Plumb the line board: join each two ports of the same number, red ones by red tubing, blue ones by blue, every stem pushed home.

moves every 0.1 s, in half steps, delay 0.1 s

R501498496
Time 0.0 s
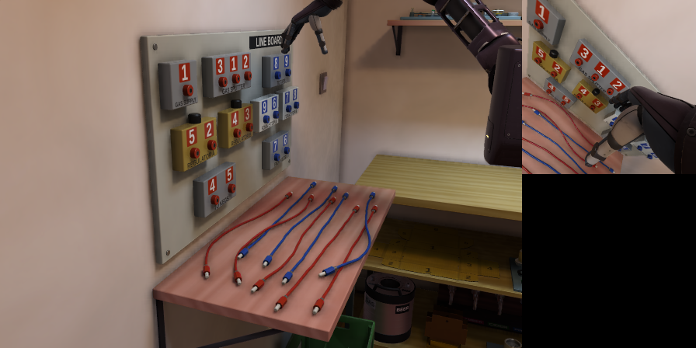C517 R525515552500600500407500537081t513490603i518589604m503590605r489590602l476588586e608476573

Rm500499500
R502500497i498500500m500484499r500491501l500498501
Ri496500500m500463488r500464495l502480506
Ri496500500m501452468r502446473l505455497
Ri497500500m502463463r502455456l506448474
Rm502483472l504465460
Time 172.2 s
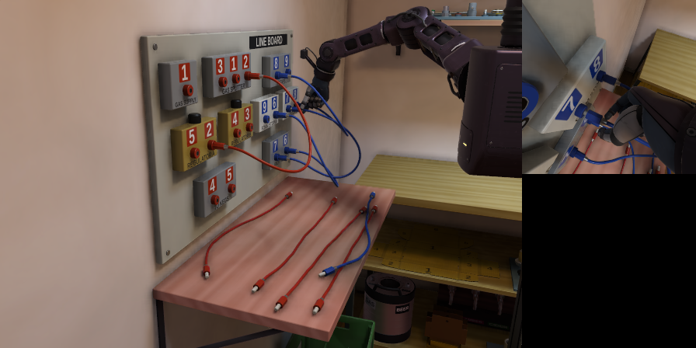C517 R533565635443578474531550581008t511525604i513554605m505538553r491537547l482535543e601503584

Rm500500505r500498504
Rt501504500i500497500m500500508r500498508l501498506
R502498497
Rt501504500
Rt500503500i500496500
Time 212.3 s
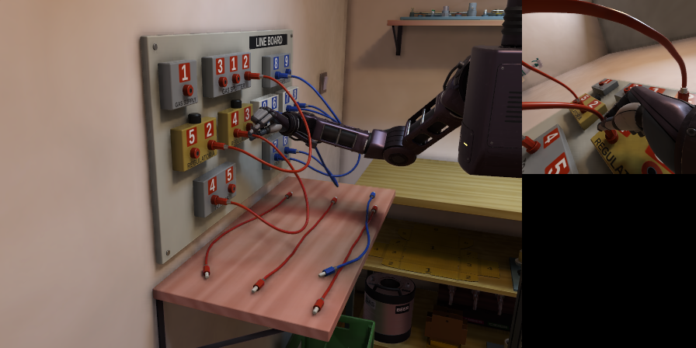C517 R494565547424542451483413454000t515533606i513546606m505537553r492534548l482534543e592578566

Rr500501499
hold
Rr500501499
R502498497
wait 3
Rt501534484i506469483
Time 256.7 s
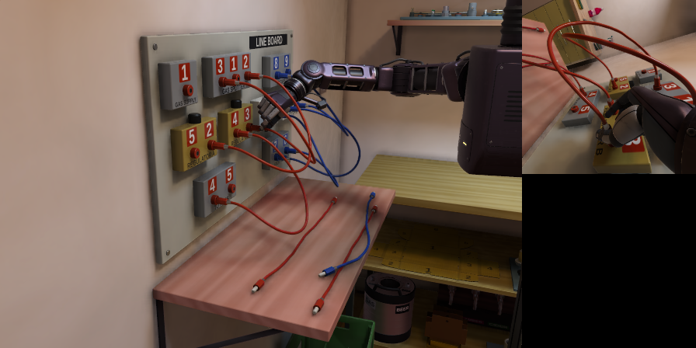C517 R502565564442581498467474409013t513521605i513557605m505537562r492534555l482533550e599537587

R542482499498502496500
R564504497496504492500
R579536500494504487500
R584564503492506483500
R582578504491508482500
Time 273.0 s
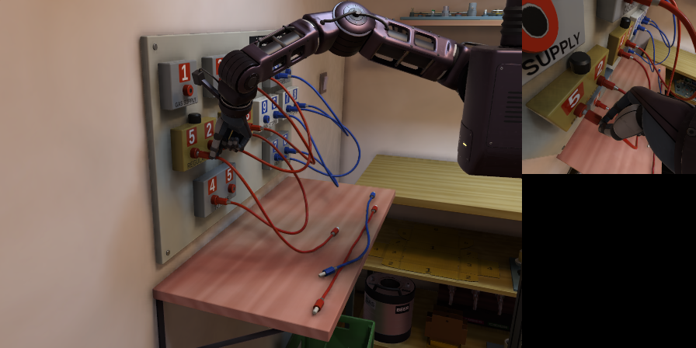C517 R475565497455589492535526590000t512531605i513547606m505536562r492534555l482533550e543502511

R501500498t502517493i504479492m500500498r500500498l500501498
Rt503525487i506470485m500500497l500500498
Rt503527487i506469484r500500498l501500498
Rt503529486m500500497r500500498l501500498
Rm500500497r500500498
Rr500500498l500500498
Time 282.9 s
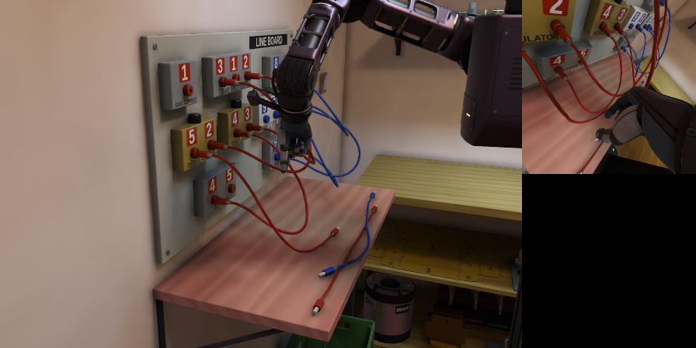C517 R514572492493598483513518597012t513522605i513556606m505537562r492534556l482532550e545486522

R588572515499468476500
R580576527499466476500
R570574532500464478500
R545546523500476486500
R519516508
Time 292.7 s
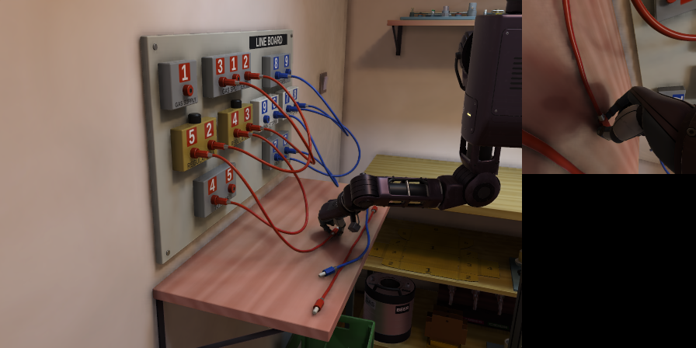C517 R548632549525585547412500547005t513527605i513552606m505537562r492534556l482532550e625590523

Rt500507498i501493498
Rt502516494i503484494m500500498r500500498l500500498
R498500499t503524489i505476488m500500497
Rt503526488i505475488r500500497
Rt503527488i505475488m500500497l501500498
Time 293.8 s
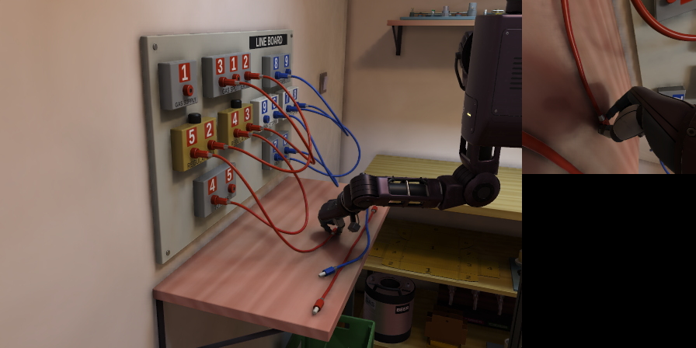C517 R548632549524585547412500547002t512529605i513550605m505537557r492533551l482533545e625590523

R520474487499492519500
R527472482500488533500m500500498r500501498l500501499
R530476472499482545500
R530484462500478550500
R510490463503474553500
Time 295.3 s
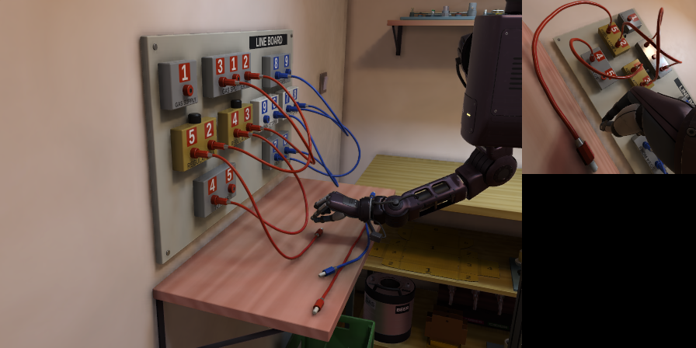C517 R535621546431561539432427495000t512535604i514544605m505536562r492533555l482533550e641583539

Rt502512496i502490496
Rt502505499i501496499m500500497r500500497l501500498
Rt502503499i501497499m500500498
R499506497503510492500t501500499i500500499m500500499r500500499
R501512498504522483500t501492500i499507500m500500502r500500502l500500501
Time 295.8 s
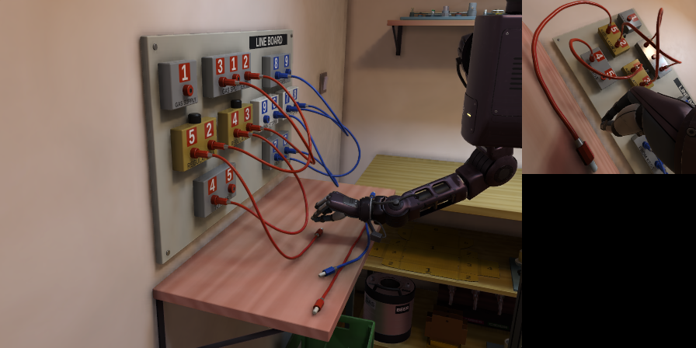C517 R535621546432561540432427496000t512536604i514544606m505536558r492533552l483533547e641583539

R504514498505532474500t501486500i499513500m500500504r500501503l500500502e499526394
R504512498502536468500e485522414
R502512501499538461500t500491500i499508500r500500502e472514462
R501514506498536456500l500500501e460510502
R503510507494532451500e451510520
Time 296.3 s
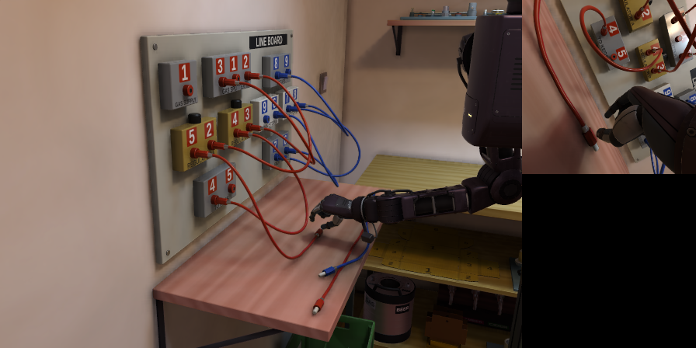C517 R537625547465575556417447518012t512522604i513557605m505536562r492534555l482533549e639588521

R503504507491526448500e446512502
R498496506488520449500
R494492506489514452500
R493496503489508459500t500501500
R494502501492504468500
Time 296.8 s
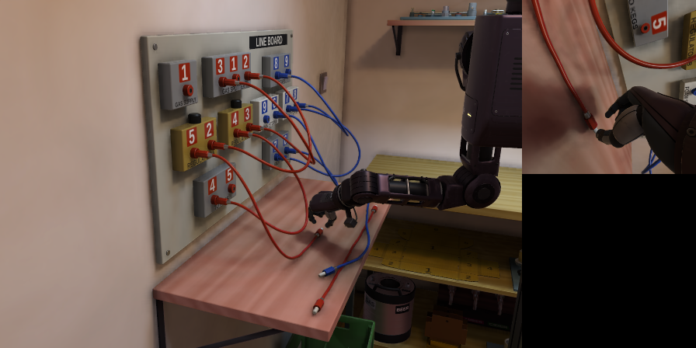C517 R539625549510585552408488537013t512521604i513557605m505536562r492533555l482533550e625590522

R497502501495500482500
hold
hold
hold
R496514495501502498500
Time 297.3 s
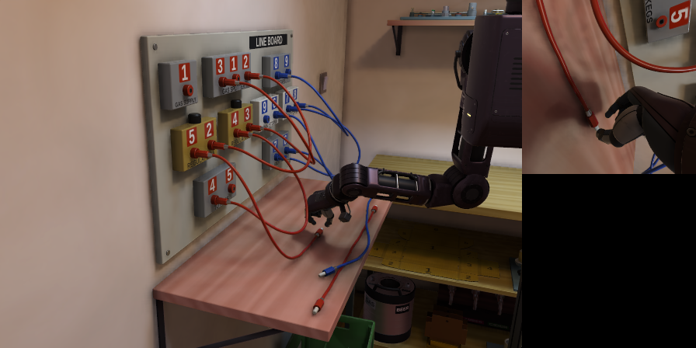C517 R538626549520585549407500537012t513522604i513557605m505536562r492533555l482533550e619591522

R491528492501504498500
R491530492
R494524494
R499514497
hold
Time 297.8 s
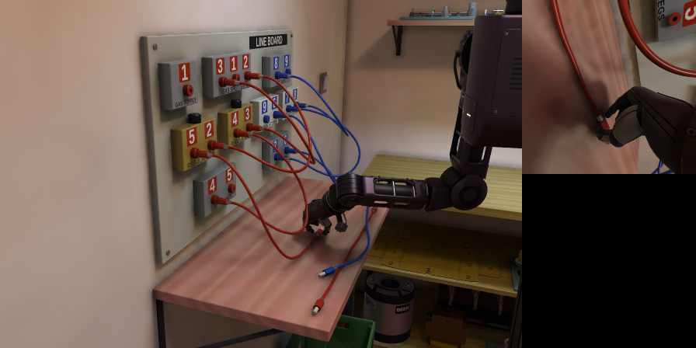C517 R537632548521584549408500539012t512522604i513557605m505536562r492533555l482533550e617591520

hold
R498500499
hold
Rt500504500i500496500
hold
Ri500496500
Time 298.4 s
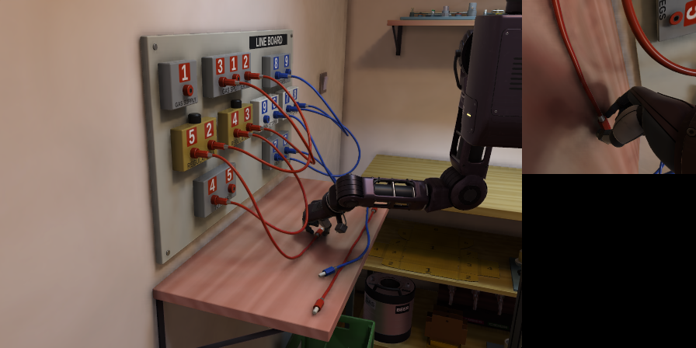C517 R537632548521584549408500539011t513523604i513557605m505536562r492533555l482533550e617591520

Rt500503500i500496500
Rt500503500i500496500
Rt500503500i500496500
Rt500501500i500499500
Rt501509497i502490496m500500499r499500499l500500499
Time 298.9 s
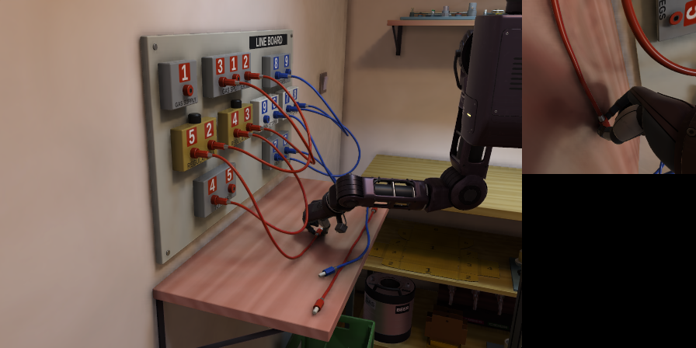C517 R537632548521584549408500539005t513527605i513552606m505536562r492533555l482533550e617591520

Rt502518493i504481492m500500497r499500498l500500498
Rt503524489i505476488r500500497
Ri503478489m500500497l501500498
Ri501477489m500500497r500500498l501500498
Rr500500498
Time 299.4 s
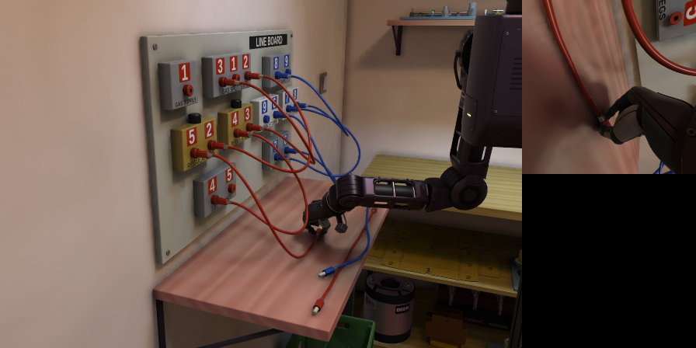C517 R537632548521584549408500539002t512529603i513550605m506536559r492533553l482533548e617591520

Rm500500497r500500498l500500498
hold
Rt505522491m500500497r500500498l500500498
hold
R498494499497498501500
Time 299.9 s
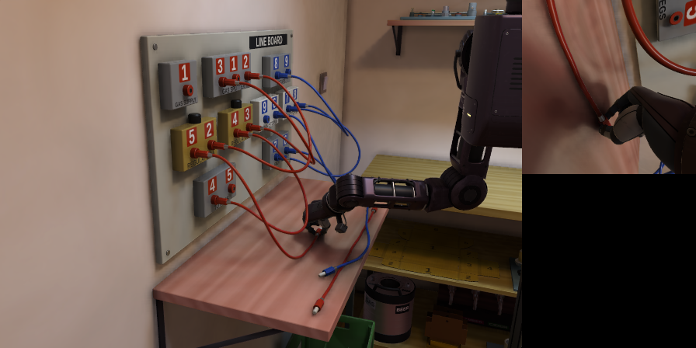C517 R537632548521584549408500539002t512529603i514550605m506537555r492533550l482533545e617591520

R496480502493494500500m500501499r500501498l500501499
R494470508484486499500
R488466511471476497500
R480466516461468498500
R469470518454464501500m500500499r499501499l500501499
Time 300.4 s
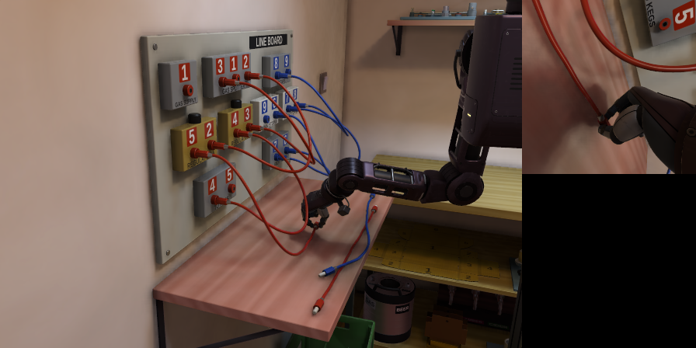C517 R535626550516591538404506526002t513529604i514550605m506537553r492534548l482534544e617590526

R457476517451462506500
R451480513449462512500
R444482508450464517500
R439482505453466524500r500501500
R434480502456468531500
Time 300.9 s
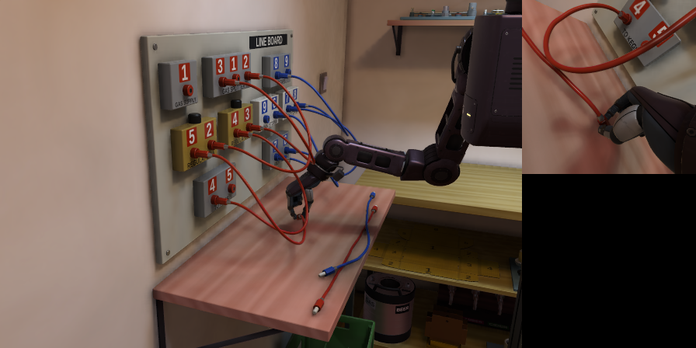C517 R523621552501600500400501491002t513529604i514550605m506537552r491535547l482535543e611584545

R430480497461468537500
R431474488468470544500
R436466477476472551500
R451458465485474555500
R470452454496476557500
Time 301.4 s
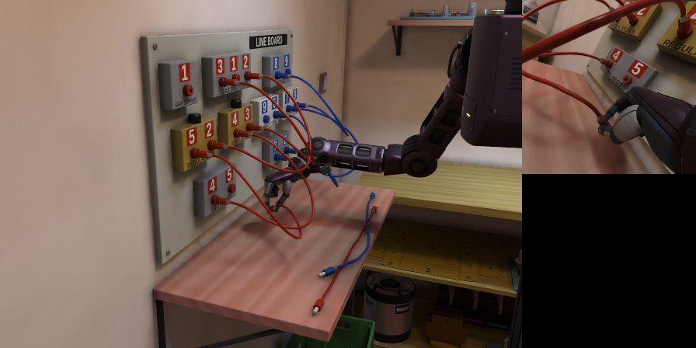C517 R505614548470590468414460469002t513529604i514550605m506537552r491536547l482535543e600580549

R485448450506476557500e495518461
R492450451513476557500t505523490
R485456461518476553500
R469466477523476549500
R461480493522480539500
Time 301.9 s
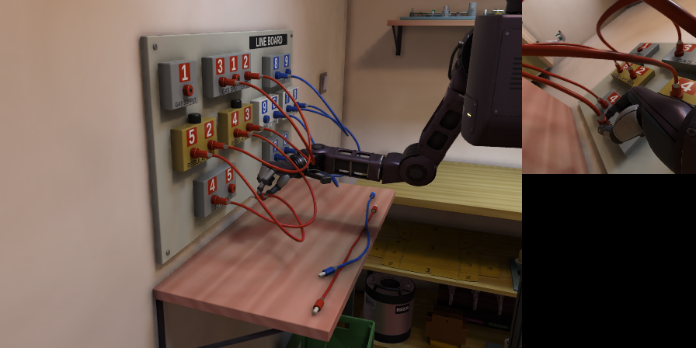C517 R499601538438570465450430449003t514529604i514550605m506537552r491536547l482535543e597583541

R462490503518486527500
R472496506512492515500
hold
hold
R502498497
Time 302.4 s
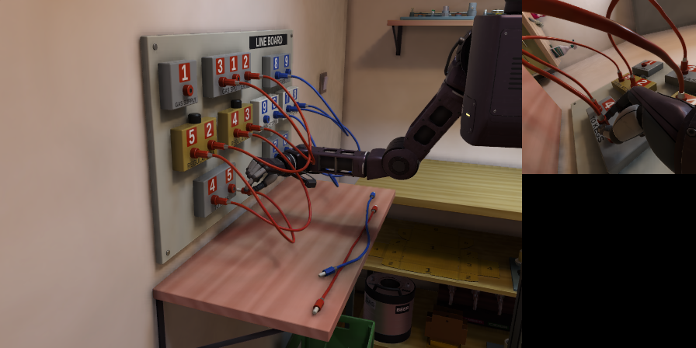C517 R492599539430562466468429437003t514528604i514550605m506537552r491536547l482535543e587579541

hold
hold
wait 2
R500498500502494504500
R497498501503486507500
R494498501503488507500
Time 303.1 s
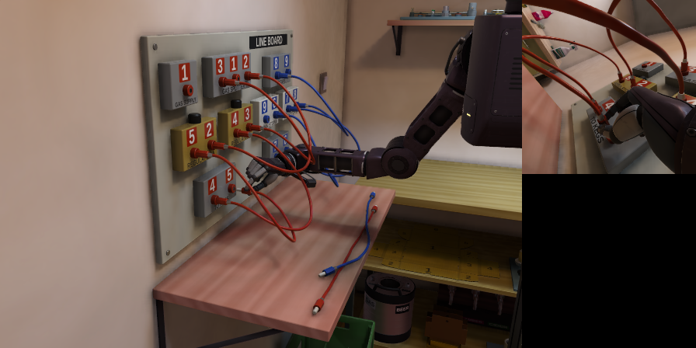C517 R492599539430561465471429436003t514528604i514550605m506537552r491536547l482535543e586579542

R493498500
R494498498
R494498498
R494500501
R493498503
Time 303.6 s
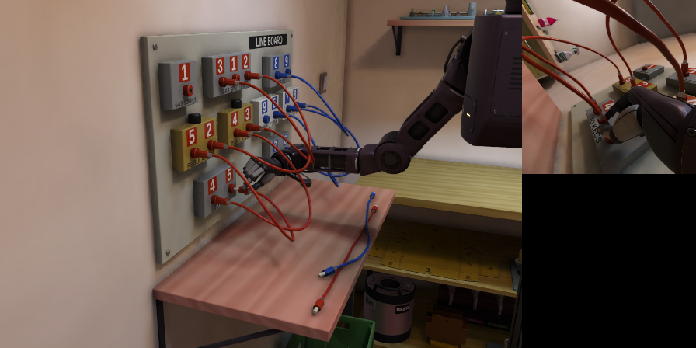C517 R490599539430560462475429434003t514528604i514550605m506537552r491536547l482535543e582576543

R494498501
hold
hold
R494500501501498503500
R488500504503494507500
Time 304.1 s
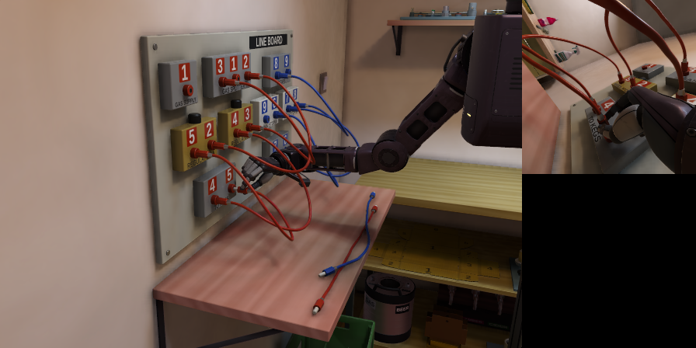C517 R489598540430560462475429434003t515528604i514550605m506537552r491536547l482535543e581575543

R485502504503492507500e472472517
R484502506503494507500e472470520
R489502505502496504500
Rt500522490
hold
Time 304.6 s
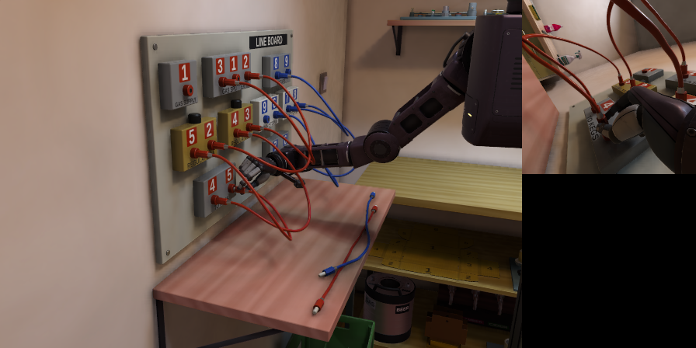C517 R487598540429557459482429432002t517529604i514550605m506537552r491536547l482535543e575570546

hold
R496500499499508494500t499515495i502484494
R498498499498512489500t500503499i500496499
R499498497497510491500t500498500i500501500
R499500497t500498500i499502500
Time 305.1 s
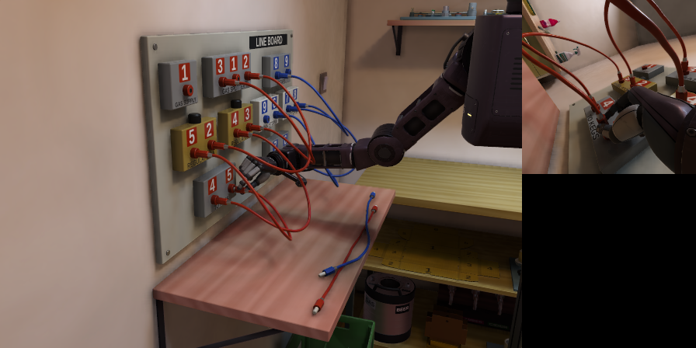C517 R487598540430560462476430433004t516528604i515551605m506537552r491536547l482535543e578572546

R506502494
R517502489
R524502485
R527502484
R518500488
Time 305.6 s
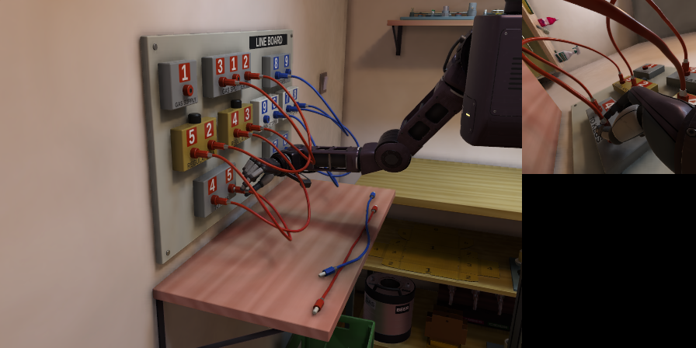C517 R490599539430561462474429434006t516526604i514553605m506537552r491536547l482535543e583576545

Rt499499500m500499503r500500501l500500501
Rt498499500i500501500m500499505r500499503l500499503
Rt497499500i499501500r500497504l501497504
Rt497503500i500495500m500500508r500498507l501498506
R502500497i500495500
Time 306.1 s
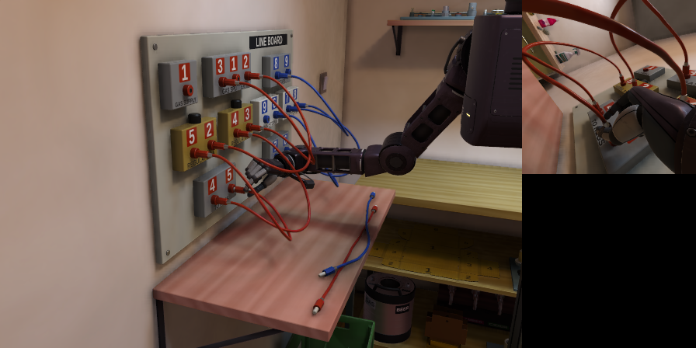C517 R492599538430561462474429434007t514525604i513554605m506536557r492534551l482533546e585577544

Ri500494500r500501504
Rt499503501i500494500
Rt500503501
Rt500504500i501494499
Rt500506499i501493498
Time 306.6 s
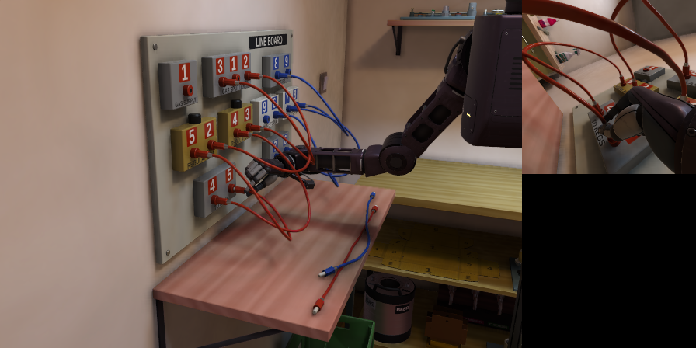C517 R492599538430560462474429434000t512529605i513547606m506536563r492534555l482533550e585577544

Rt500507499i501493498
Ri500497499
Rt500503499i501496499
R497500501t501512496i502486495m500500499r500500499l500500499
R488500504t503522490i505475489m500500497r500500497l500500498
R479500506t503528486i506471484
R473500508m500500497l501500498
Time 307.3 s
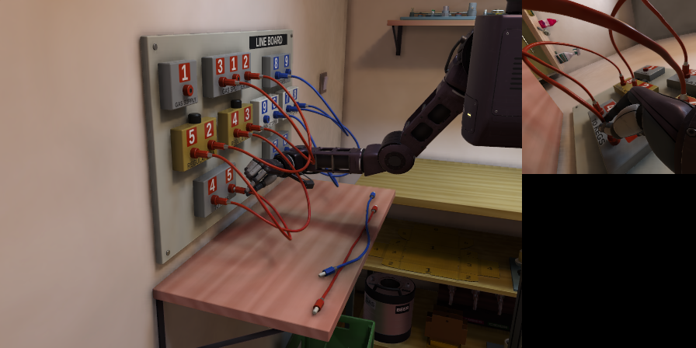C517 R491599538430561462475429434000t514532605i514543605m506537561r492534554l482533549e584577545

R470502513m500500497r500500498l501501498
R471502512r500500498
Rm500500497r500500498l500500498
Rr500500498l500500498
Rm500500497r500500498
R472500510r500500498l500500498
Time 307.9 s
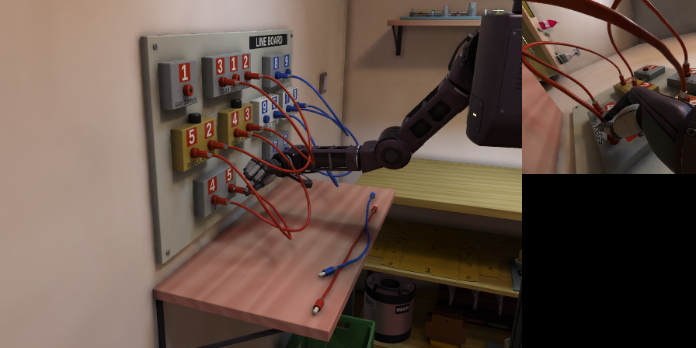C517 R491599538431561461475429434000t515532605i515543605m506537556r492534550l482533545e580574545

R471500512m500500498r500501498l500501498
R468498512m500501498
hold
Rr500501499l500501499
hold
hold
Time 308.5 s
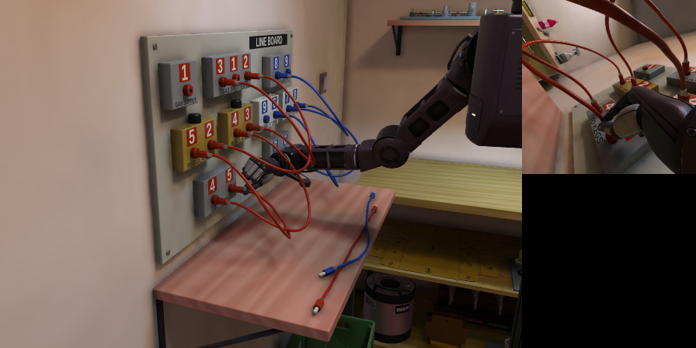C517 R490599539431561461475429434000t515532605i515543605m506538553r492535548l482535543e579573545

R481502507r499501499
R491502503
R497502501
R502500497
R502500497
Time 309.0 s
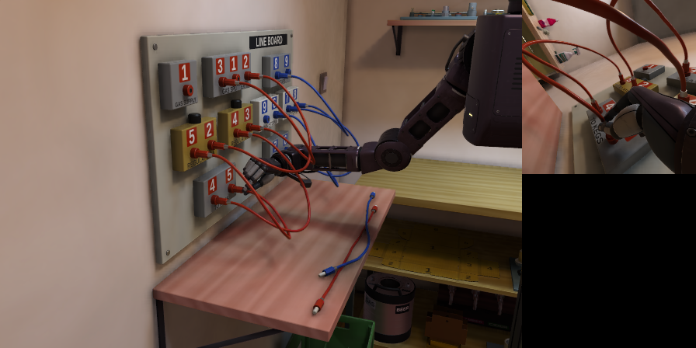C517 R490599539430561462474429434000t514532605i514543605m506538553r491536547l482535542e581575545

hold
R499500497
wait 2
Rt502524489i505477488
Rt501516493i503485493m500500502r500500501l500500501
Rt499501498i500501498m500499506r500498506l501499503
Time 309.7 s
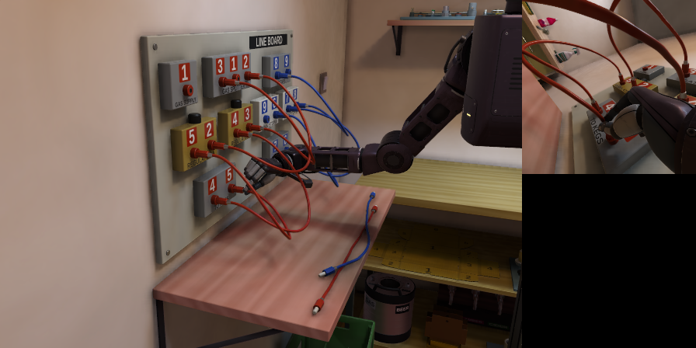C517 R490599538430561462474429434000t514532605i514543605m506538553r491536547l482535542e583576545

Rt499491500i499512500r500498505l501498506
Rt499489500i499514500m500500505r500498507l500499504
Rt500488501i499512500m500501503l500499502
Rt500495500i499506500m500500502l500500501
Ri500501500m499500502l500500501
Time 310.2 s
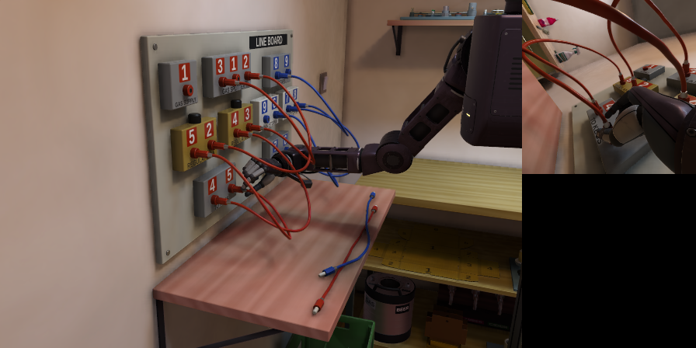C517 R490599538430561462474429434013t513521604i513557605m506537560r491533555l482533547e583576545

R503496499t500501500
R511488505500502500500l500500501
R523482513496504499500i500499500m500500501
R542490516481512497500
R560508518467524492500l501500501
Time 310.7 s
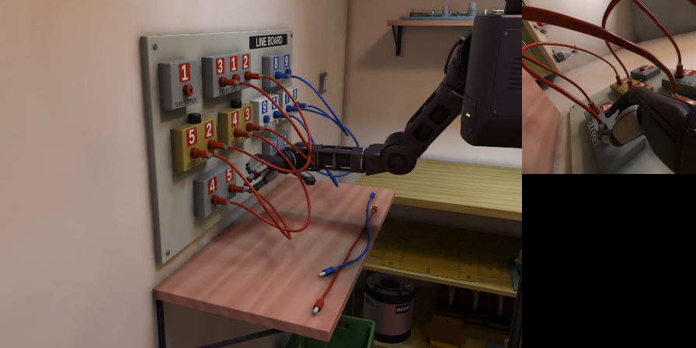C517 R493597541429560462473428437013t513522604i513557605m505537562r491533555l482533549e586577545

R572540519461532486500
R575568521460534481500
R577580522463532476500
R578578528471530471500
R585566535481528468500
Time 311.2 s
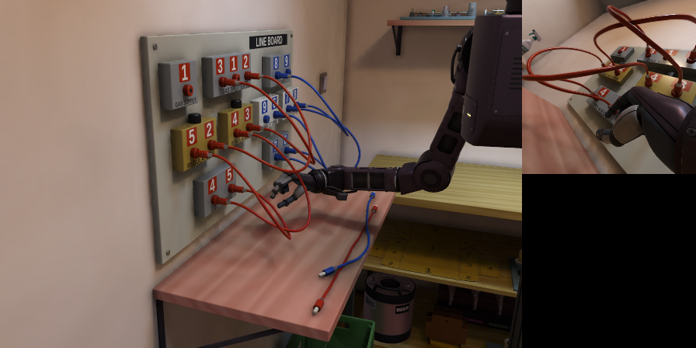C517 R512611547429559463447419474012t513522604i513557605m505537562r491533555l482533549e606586538

R591552541487526465500
R597538545493526464500e601490514
R598528548500524464500e603480522
R598520551505522463500
R596514551510522463500
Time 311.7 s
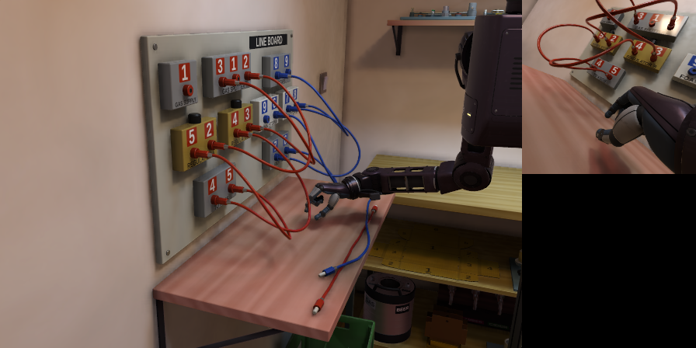C517 R537622559442577473421439495012t513522604i513557605m505537562r491533555l482533549e630586539

R596510551514522464500
R597506552517522463500
R593502555522522464500
R591502558525522466500e563456513
R588502566527524467500e548470496
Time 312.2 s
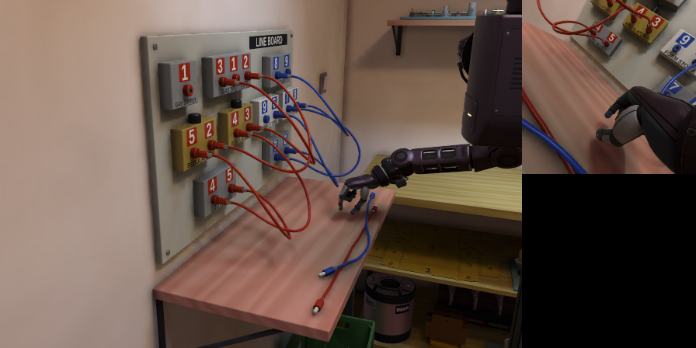C517 R563625574467594495406468505012t513522604i513557605m505537562r491533555l482533549e653574547

R583502570528524468500e535484483
R577500575530524469500e522494481
R572498584532524471500e509502482
R559494592533522472500e494510491
R546494598532522473500
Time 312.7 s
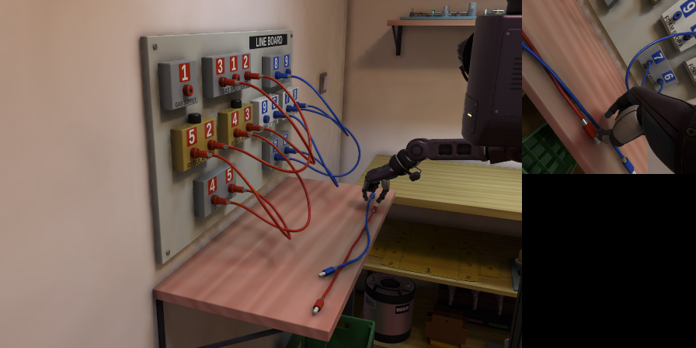C517 R584625595495597525403490520012t513522604i513557605m505537562r491533555l482533549e662569544

R531498602533522476500
R519502599530520479500
R504510582524516485500
R492518559518512488500
R490514529510508492500
